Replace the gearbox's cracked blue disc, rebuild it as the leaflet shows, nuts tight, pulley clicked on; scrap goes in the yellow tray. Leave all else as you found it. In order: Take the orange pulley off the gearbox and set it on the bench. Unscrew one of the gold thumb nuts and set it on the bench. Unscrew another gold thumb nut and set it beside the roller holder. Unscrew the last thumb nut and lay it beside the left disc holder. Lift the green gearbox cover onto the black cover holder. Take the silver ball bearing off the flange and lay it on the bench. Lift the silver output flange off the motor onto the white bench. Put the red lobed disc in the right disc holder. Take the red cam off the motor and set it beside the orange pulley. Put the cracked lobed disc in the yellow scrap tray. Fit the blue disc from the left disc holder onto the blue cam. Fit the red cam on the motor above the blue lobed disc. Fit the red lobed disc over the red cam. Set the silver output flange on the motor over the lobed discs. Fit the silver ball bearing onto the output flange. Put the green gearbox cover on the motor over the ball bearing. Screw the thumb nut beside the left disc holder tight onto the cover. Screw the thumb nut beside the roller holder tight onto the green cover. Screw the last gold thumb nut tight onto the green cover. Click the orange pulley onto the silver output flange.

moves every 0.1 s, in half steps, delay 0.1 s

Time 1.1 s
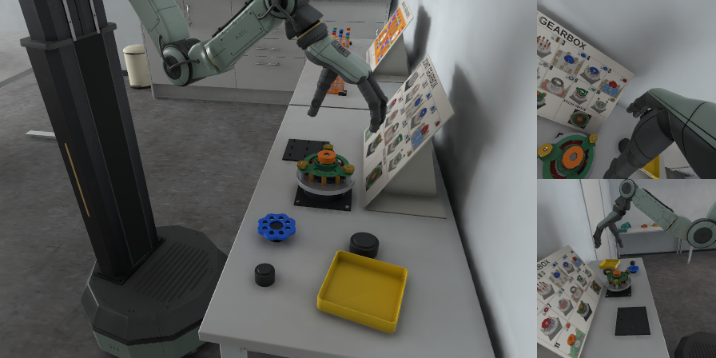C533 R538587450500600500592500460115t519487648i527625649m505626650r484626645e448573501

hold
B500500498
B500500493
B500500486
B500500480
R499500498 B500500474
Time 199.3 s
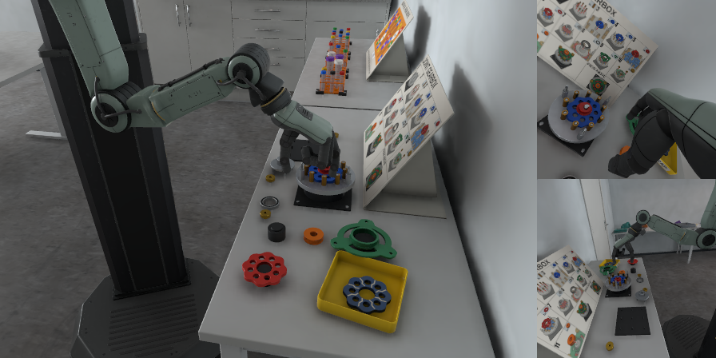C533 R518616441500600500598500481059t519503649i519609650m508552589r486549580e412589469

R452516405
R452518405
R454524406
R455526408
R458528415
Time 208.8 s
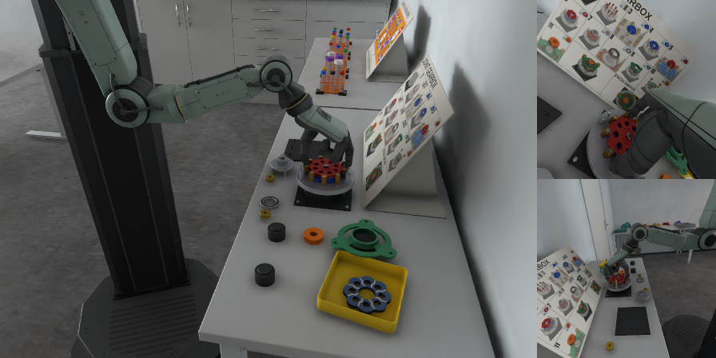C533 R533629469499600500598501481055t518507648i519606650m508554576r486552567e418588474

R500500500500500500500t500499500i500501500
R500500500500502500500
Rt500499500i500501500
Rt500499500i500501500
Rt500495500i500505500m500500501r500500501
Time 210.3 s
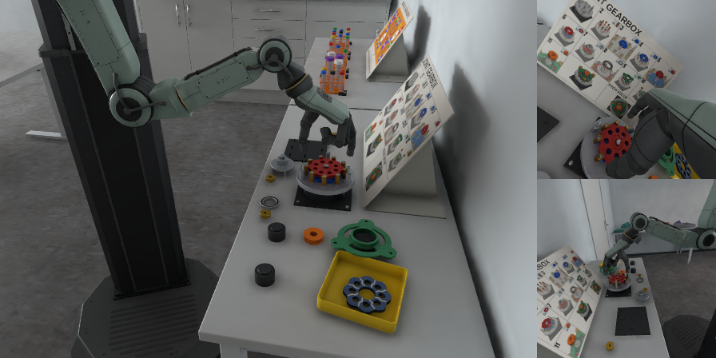C533 R533618469500600500598500481063t519500648i520612650m508553590r486548580e421587474

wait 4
Rt500500501i500501501m500500501
Rt500497501i503504501m499501514
Rt500492500i507509500m498514538
Rt500489499i508511499m499548555
Rt500490499i508509499m501564544
Rm502557521
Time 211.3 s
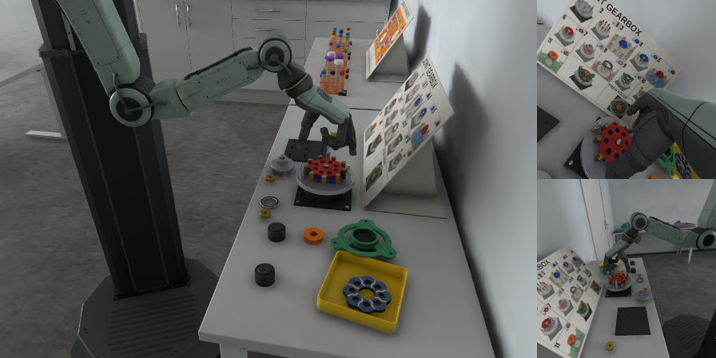C533 R533618469500600500598500481082t519492648i526621650m506566629r486548580e421587474

Rm502532503
hold
hold
hold
R498490501t500507501i500499500m500498500
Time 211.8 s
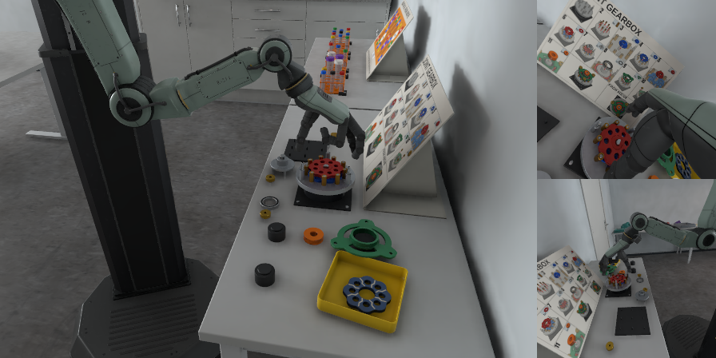C533 R533618469500600500598500481115t519487647i530623650m509625650r486548580e421587474

R492480506t500510501i500496500m500495500
R476478523t500513501i500493500m500491500
R456480543t500511501i501493499m500490500
R438488558t500511500m500489500
R429496569t500511500i500495499m500489500
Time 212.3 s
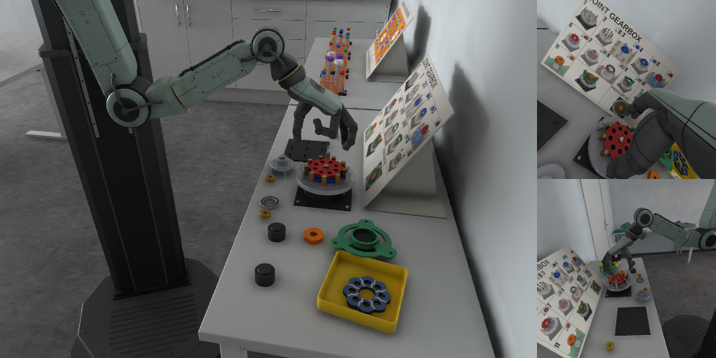C533 R528613475500600500598500481096t519500649i530614651m508617650r486548580e417588475

R426510570t500512500i500493499m500489500
R429526567t500511500i500491500m500489500
R443544554t500511500i500489500m500489500
R460556537t500510500i500489500m500489500
R479556519i500489500m500489500
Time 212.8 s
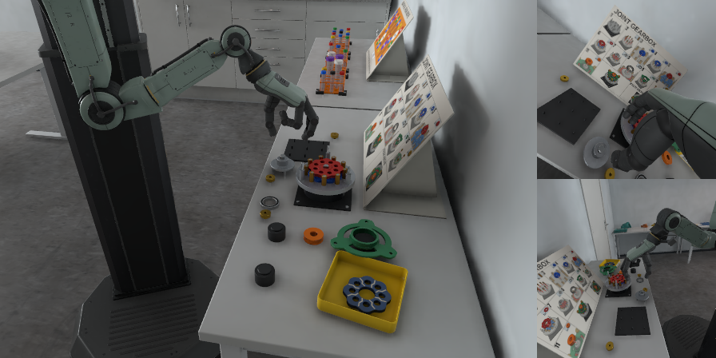C533 R509618492500600499598499481065t519517649i531602650m508599650r486548580e400590475

R494550507502500500500t500501500i500490500m500495500
R500536500t500501500i500495500m500495500
R500522500t500498500i500499500m500499500
R500510500t500504500i500499500m500497500r500500499
Rt500501500i500498500m500499500r501500500
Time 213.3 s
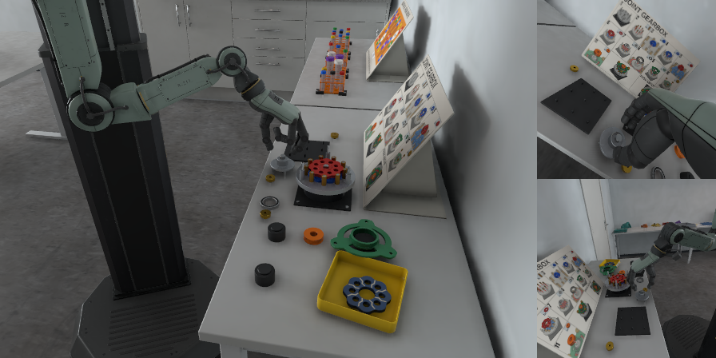C533 R506630495500600500598500480048t519523649i531590650m508589650r486548580e395590474

Ri500499500r501500500
Rt500501500i500499500r500500501
Rt500501500r499500500
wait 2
R500512500
R500524498
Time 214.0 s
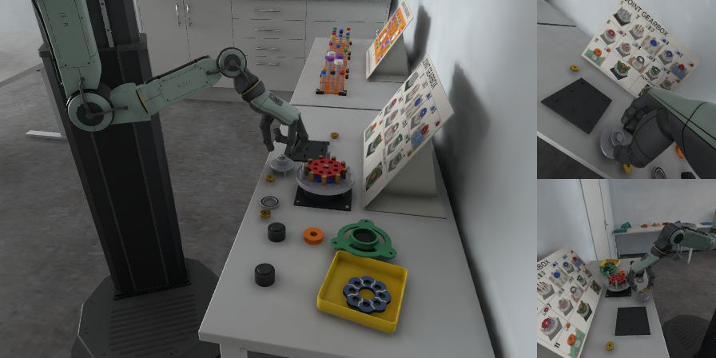C533 R506630495500600500598500481044t519525649i531588650m508588650r486548580e395590474

R500530498
R500528500
R500522500
R500516500
hold
